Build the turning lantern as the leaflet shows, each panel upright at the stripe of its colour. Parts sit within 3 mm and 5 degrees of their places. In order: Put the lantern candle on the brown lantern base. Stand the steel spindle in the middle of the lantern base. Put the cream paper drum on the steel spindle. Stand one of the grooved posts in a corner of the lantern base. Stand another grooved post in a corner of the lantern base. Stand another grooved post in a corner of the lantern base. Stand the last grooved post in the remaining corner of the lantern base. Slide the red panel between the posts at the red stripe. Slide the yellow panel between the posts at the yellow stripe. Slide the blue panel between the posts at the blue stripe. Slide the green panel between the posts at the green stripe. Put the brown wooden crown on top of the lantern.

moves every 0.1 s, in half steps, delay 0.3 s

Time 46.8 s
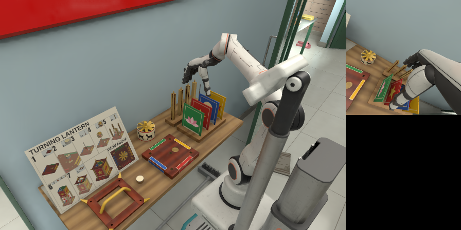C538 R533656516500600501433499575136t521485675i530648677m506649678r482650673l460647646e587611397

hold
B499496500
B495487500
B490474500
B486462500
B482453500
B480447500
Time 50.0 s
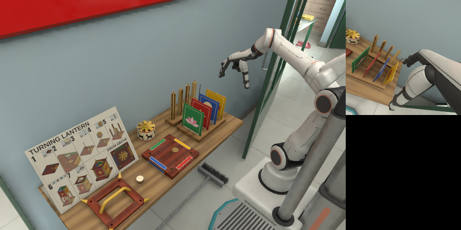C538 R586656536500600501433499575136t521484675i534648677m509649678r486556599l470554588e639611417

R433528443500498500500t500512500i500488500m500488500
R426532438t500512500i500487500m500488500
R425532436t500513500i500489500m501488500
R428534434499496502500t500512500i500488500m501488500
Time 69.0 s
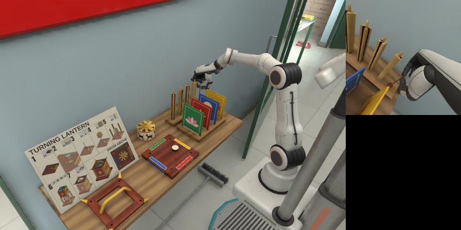C538 R548699584494600505417492555000t524551655i526578657m509562605r486557594l470556584e619617473

Rt501507496i501492495m500500496r500500496l501500496
R501492498t501511495i502489494m500500495
R501486498m500500495r500500496l501501496
R501478498m500500495r500500496l501501496
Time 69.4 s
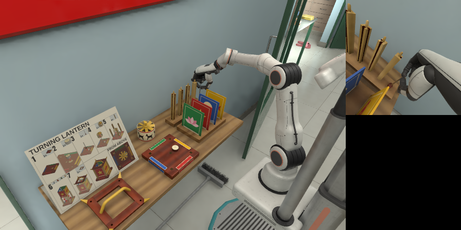C538 R548699584494600505417492555000t525553654i527575656m509562604r486557592l470556583e619617473

R501474498m500500496r500500496
R502470501m500500496r500501496l500501497
R500470500m500500496r499501496l500501497
R501476498
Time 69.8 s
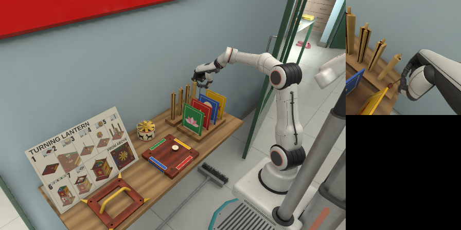C538 R548696584493600505417492554000t524554654i527575656m509562598r486557587l470557578e620617473

R501484498m500500496r499501496l500501497
hold
Rm500501497r500502498l500501498
hold
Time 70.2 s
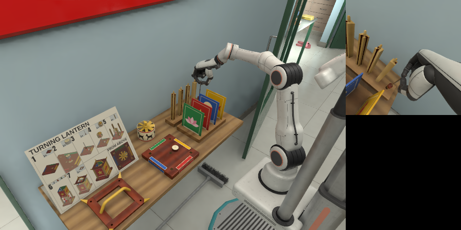C538 R548691584494600505417492555000t524554654i527575656m509562593r486558582l469558574e620617472

Rt502510495m500502498r500502499
R503494499
R503476499
R503452499
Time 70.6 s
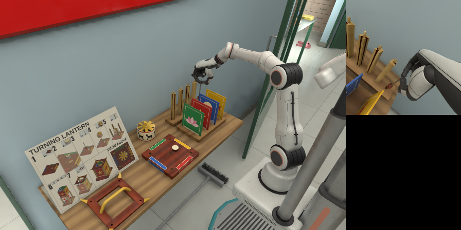C538 R548691584494600505417492554000t524554654i527575656m509564589r486560580l469559573e620617472

R503424497500496500500
R505408493500494500500
R507398487500492500500
R507398479500490500500
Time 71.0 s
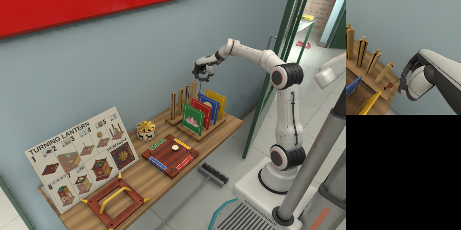C538 R549679584493600505416492553000t524554654i527575656m509564589r486560580l469559573e620616471

R507404462498490499500
R505416443498488499500
R494438421500486500500
R482460407500488500500
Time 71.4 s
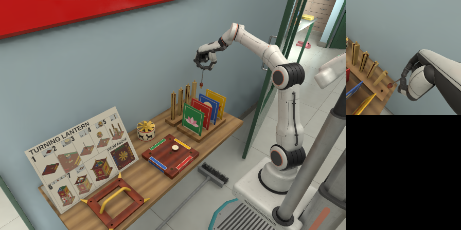C538 R550660579493600505413492548000t524554654i527575656m509564589r486560580l469559573e621615470

R469478402498488499500
R460484401498488499500
R455488404497488501500
R453490405497488501500
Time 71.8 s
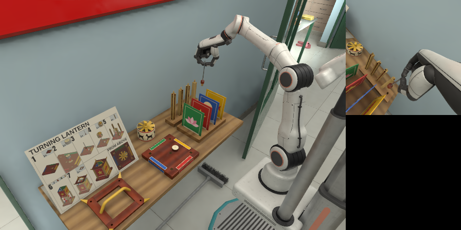C538 R545650558493600504408492538000t524554654i527575656m509564589r486560580l469559573e624611458

R450494406498488499500
R450496408498488499500
R450498408497488501500
R448502408497488501500
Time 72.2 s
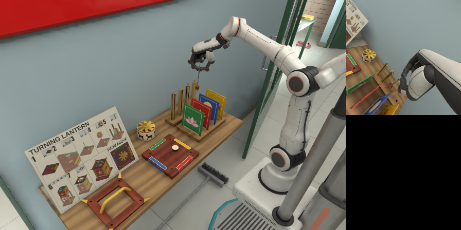C538 R536648540493600504405492531000t524554654i527575656m509564589r486560580l469559573e627609447

R450506408497490501500
R449510410499492502500
R451516409499494502500
R453520409499496502500
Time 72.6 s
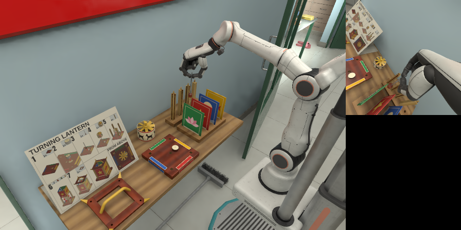C538 R524649520493600502403492524000t524554654i527575656m509564589r486560580l469559573e630609441

R455528410
R459536411
R466546416
R469554419
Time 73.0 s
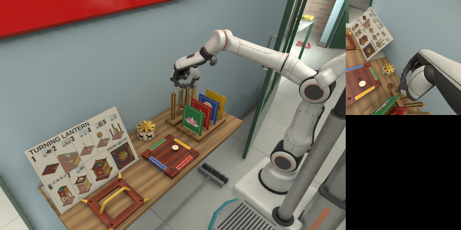C538 R513654500492600502403492521000t524554654i527575656m509564589r486560580l469559573e634609437

R473564425
R478572431
R485578440499498502500
R491584448
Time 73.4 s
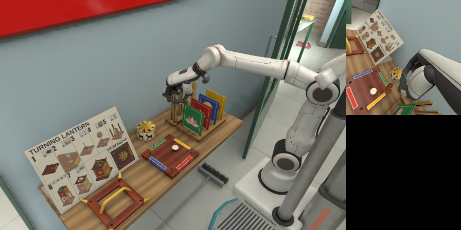C538 R505666482492600502403492521000t524554654i527575656m509564589r486560580l469559573e637609435

R494580464
R497572478
R501554490
R503536497
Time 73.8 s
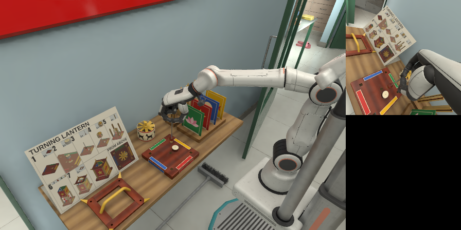C538 R502686470492600502402492520000t524554654i527575656m509564589r486560580l469559573e638609436

R504516501
hold
hold
hold
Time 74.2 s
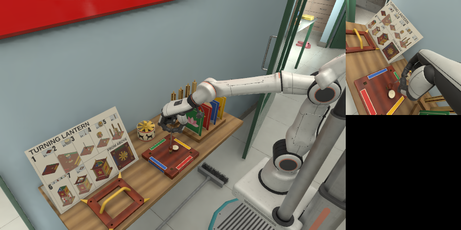C538 R502693469492600502402492520000t524554654i527575656m509564589r486560580l469559573e637609436

hold
hold
R501500503
R503500503
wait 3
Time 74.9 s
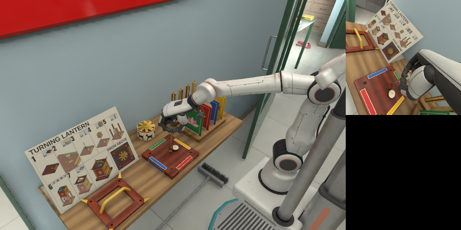C538 R502693469492600502402492520000t524554654i527575656m509564589r486560580l469559573e637609436

R499506502
R499514502
R502520501499500497500
R502518501t503510496i502491496
R502516501
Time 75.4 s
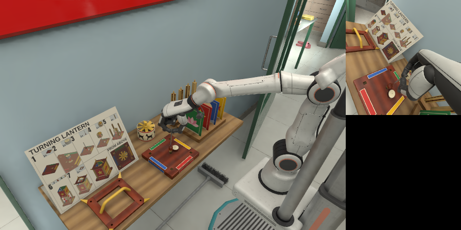C538 R502695469492600502402492520000t524554654i527575656m509564589r486560580l469559573e636609436

R502514501
R502514501
R502512501
R502506501
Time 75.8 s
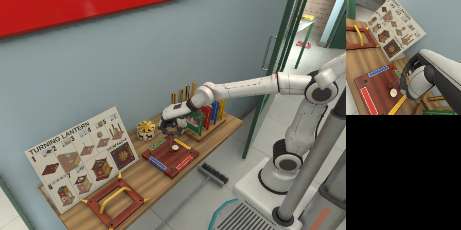C538 R502699469493600501402493520000t525554654i528575657m509564589r486560580l469559573e634609437

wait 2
Rt501505498i500495498
Rt500500501i500499500
Rt500499500i500501500
Rt500499500i500502500
Rt500498499i500502499
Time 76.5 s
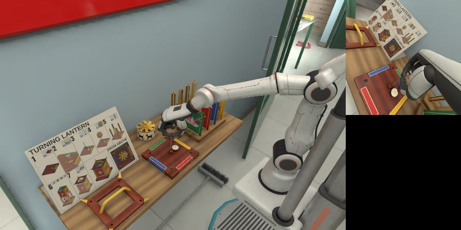C538 R502700469493600501402493520000t525553655i528576657m509564589r486560580l469559573e634608437

Rt500497499i500503499
Rt500491500i499511500m500498506r500499502l501498503
Rt499486502i497515500m500497510r500497509l501497505
Rt499488501i497514500m500498512l501497508
Rt499494501m500500509r500499504
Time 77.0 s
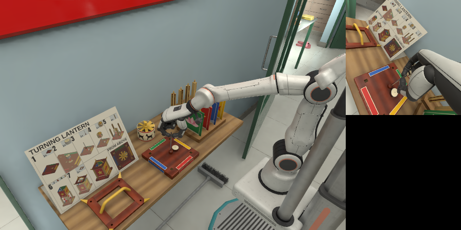C538 R502701469493600501402493520000t525550654i528579656m509564589r486560580l469559573e634609437

Rt500499499m500501506r500500503l500500504
Rr500500503l500500503
Rm499500502
Rr500500503l501500502
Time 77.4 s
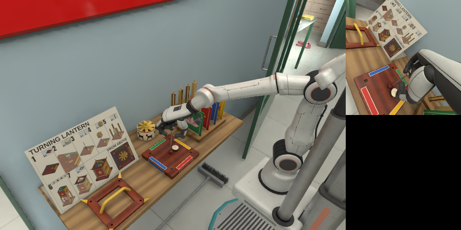C538 R502701469493600501402493520020t524537655i524595656m509562603r486558588l469556581e634609437

R502488501m500500501r500500503l501500502
R502468501
R500454506
R494452517
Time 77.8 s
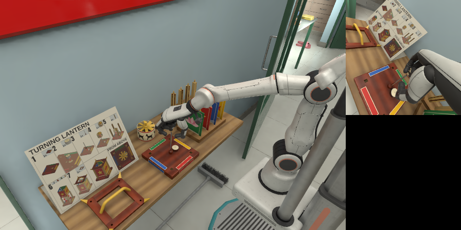C538 R502700469493600501402493520019t524537654i524595656m508562605r486557592l470556584e634609437

R477464534
R457486557
R443508571
R436522573501502498500
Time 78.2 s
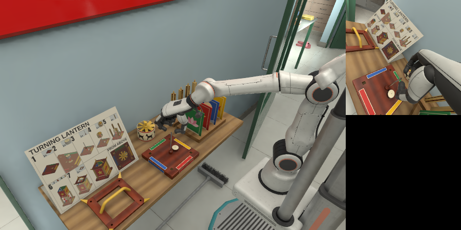C538 R499690473493600502402492520020t524537654i524595656m509562605r486557594l470556585e633608437

R433528570
R433530570500502500500
R434530572
R436530573
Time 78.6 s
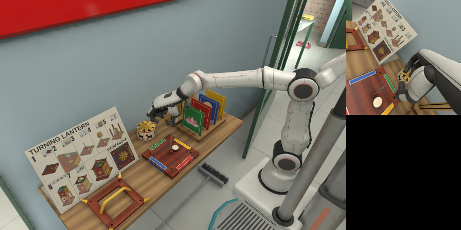C538 R487693487495600501402495521020t524538654i524595656m509562605r486557594l470556585e615611445

R445530566502502501500
R457532557
R472532539
R490532518
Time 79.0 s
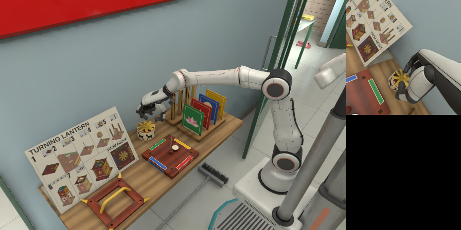C538 R473700502496600500402496521020t524538654i524595656m509562605r486557594l470556585e597618456

R499522504
R502508501
hold
hold
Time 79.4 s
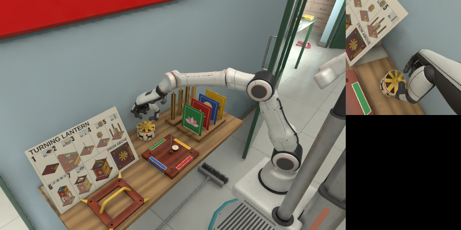C538 R467708509497600501402497522020t524538654i524595656m509562605r486557594l470556585e592622459

R503498499
hold
hold
R503496497
hold
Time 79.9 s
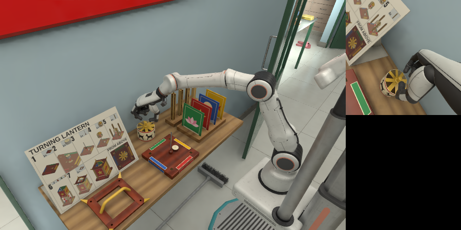C538 R467708509496600501402496522020t524538654i524595656m509562605r486557594l470556585e592622459

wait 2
R502506501498500499500t500505500i500495500
R501516503
R503524503i500495500
R504524499t500502500i500495500
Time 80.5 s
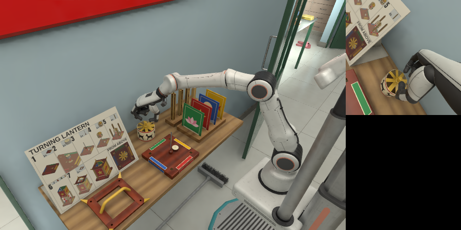C538 R467708509496600501402496522019t524538654i524595656m509562605r486557594l470556585e592622459

R503520499i501495500
R503514499t500502500i501495500
Rt500503500i501495500
Rt500504500i500495500
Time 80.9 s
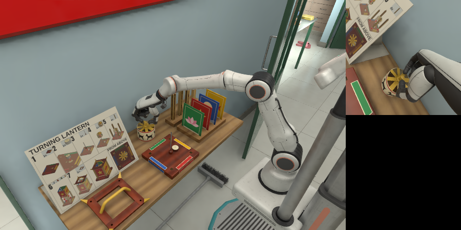C538 R467714509496600500402496522010t524543654i525588657m509562605r486557594l470556585e591623460

Rt500504500i500495500
R502498501t500504500i500495500
Rt500500499i500498499
Rt501503498i501496497m500500497r500500497l500500498
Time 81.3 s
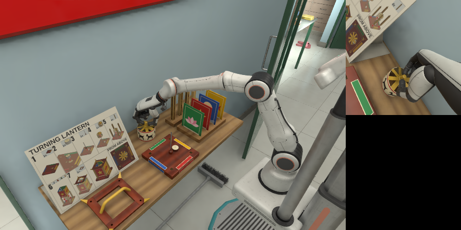C538 R467715509496600501402496522005t524546655i526583657m509562605r486557594l470556585e591623460

Rt501506497i501494496m500499495r500500496l501500496
Rr500500496
R503494499t501508498i501493497m500500495r500500496l501501496
R503488499m500500495r500500496l501501496
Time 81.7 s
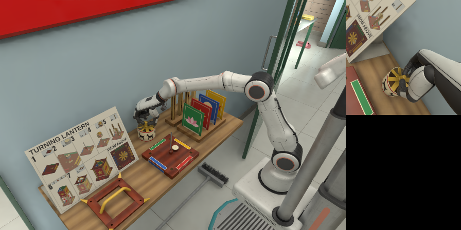C538 R467715509496600501402496522003t524547654i526581656m509562603r486558592l470556584e590623460

R503480499t501508497r500500496
R502474501m500500496r500501496l500501497
R502474501m500500496r500501496l500501497
R504476499
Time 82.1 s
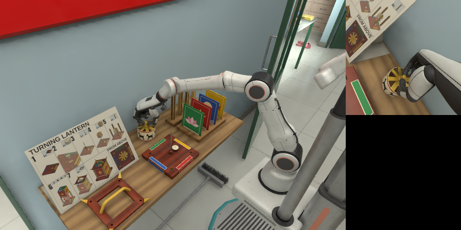C538 R467713509496600501402496522002t525547655i526581657m509561596r486557586l471557578e591623460

R504480501m500501496r499501497l500501497
R502484501
hold
Rm500502499r500502498l500501499
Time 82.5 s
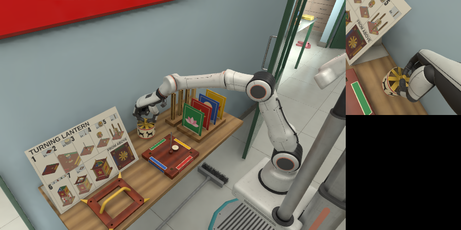C538 R467709509496600501402496522002t525547655i526581657m509561592r486558583l470558575e592622459

hold
hold
R506478494
R513456486
R524434473
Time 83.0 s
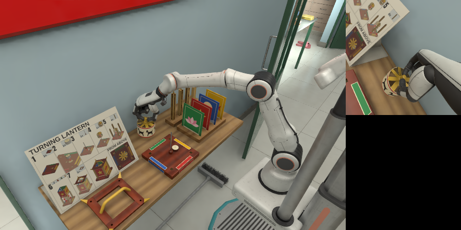C538 R467708509496600501402496522004t525547655i526581657m509564589r486560580l469559573e592622459

R535426459
R542420451
R546420446499498497500
R548420447
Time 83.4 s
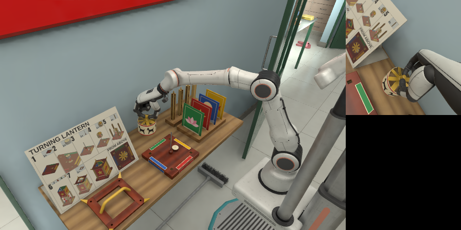C538 R470698505496600501403496522004t524547655i526581657m509564589r486560580l469560573e599617455

R548420449499498496500
R552424448
R555428445
R560438438
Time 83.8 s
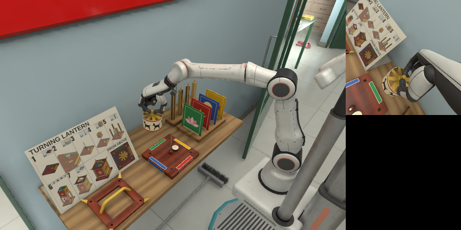C538 R482679492496600501402496521004t524547655i526581657m509564589r486560580l469560573e612612447

R562452433499498497500
R559470436
R552488442
R535516459
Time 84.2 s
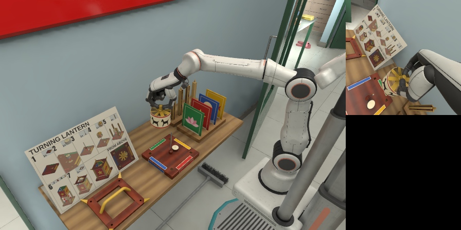C538 R492667481496600501402496521004t525547655i526581657m509564589r486560580l469560573e626609440

R521542478
R510560491
R505564498
R504554501
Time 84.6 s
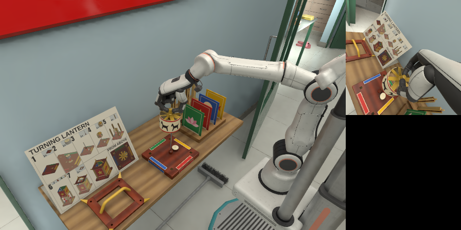C538 R502668470497600501402497520004t525547655i526581657m509564589r486560580l469560573e635609437

R502536501
R502518501
hold
hold
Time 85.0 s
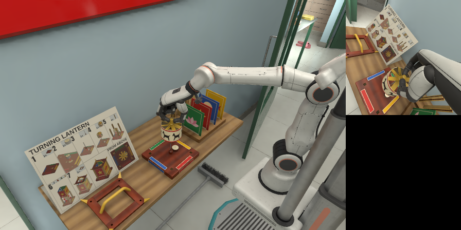C538 R502679469498600500402498520004t525547655i526581657m509564589r486560580l469560573e635609437

hold
hold
hold
R503498503
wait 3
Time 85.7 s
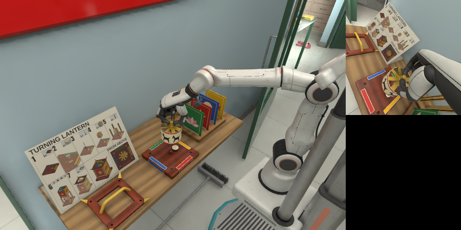C538 R502681470498600500402498520004t525547655i526581657m509564589r486560580l469560573e635609437

R503502499
R501506496
R501508496
R503510499502500501500
R502514501
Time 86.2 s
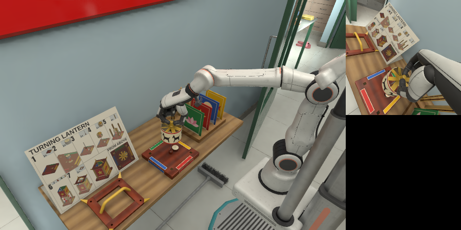C538 R502682469498600500402498520004t525547655i526581657m509564589r486560580l469560573e635609437

R502518501
R502522501
R504522501
R504518501
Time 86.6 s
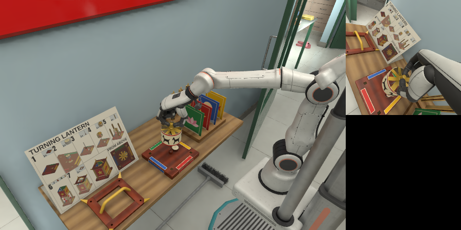C538 R502685469498600501402497520004t525547655i526581657m509564589r486560580l469560573e635609437

R502516501
hold
hold
hold
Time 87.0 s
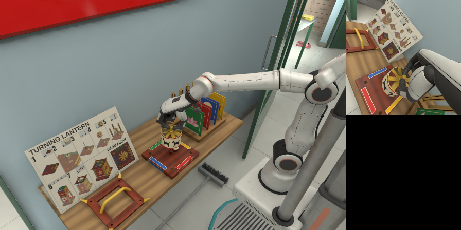C538 R502689469498600501402497520004t525547655i526581657m509564589r486560580l469560573e634609437

Rt500506498i501494498
Rt500502499i500498499
Rt500499500i500501500
hold
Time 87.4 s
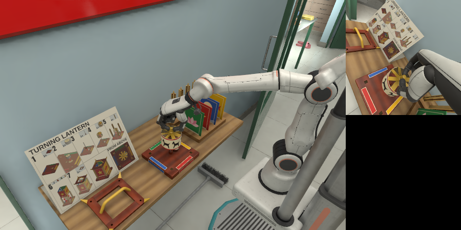C538 R502690469498600501402497520004t524547655i526581657m509564589r486560580l469560573e634609437

Rt501498500i500502500
Rt501497500i500503500
Rt500494500i499508499m500499502r500499502l500499502
Rt499490501i498512499m500499508r500496504l500500504
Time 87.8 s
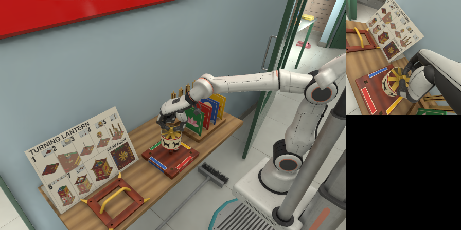C538 R502690469498600501402497520006t524546655i526583657m509564589r486560580l469560573e634609437

Rt499494500m500499508r500498508l501497507
Rm499500509r500499506l502496506
Rm499499507r500500504l501498506
Rm500499507r500500503l501499504
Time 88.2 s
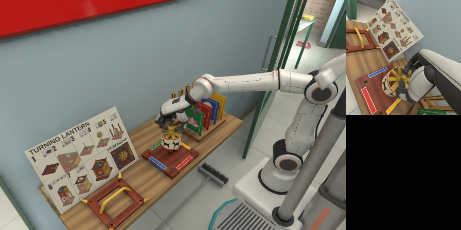C538 R502690469498600501402497520020t524537655i524595656m509563597r486557586l469557578e634609437

R502496501m500500503r500500503
R502478501m500500502r500500503l500500502
R501458503m500500501r500500503
R503452503r500500503l500500501
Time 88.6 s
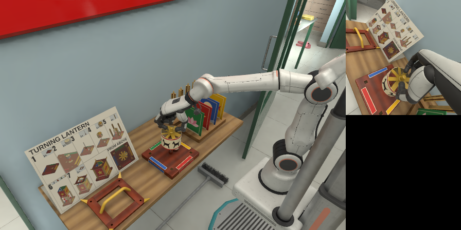C538 R502690469498600501402498520020t524537655i524596656m509562604r486557590l470555583e634609437

R502460501
R503476499
R502490501
hold
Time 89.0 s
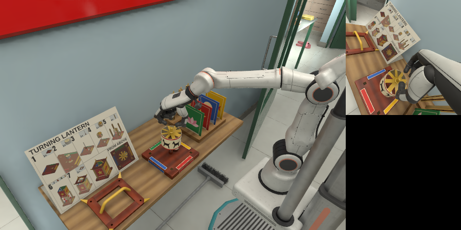C538 R502681469497600501402497520020t524537655i524596656m509562605r486557593l470555584e635609437

hold
hold
hold
Rt500500501i499501503
Rt501492511i498512514
